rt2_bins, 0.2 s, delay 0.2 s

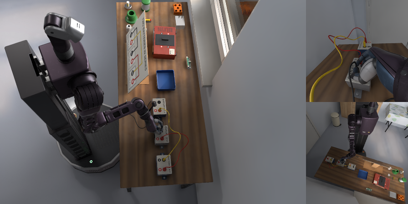R 371 -304 82, 68 -34 -65, -45 -89 -1, 0, tips 15 28 91, 16 45 92, 5 36 62, -8 34 55, -18 33 50. Base. Camera 57 -622 1503, 22 31 -92, 90 -43 7

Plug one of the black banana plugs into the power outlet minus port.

0 128 128 128 128 128 128 255 129 141 122 129 122 123 128 128 126 128 128 126 128 128 126 128 128 128
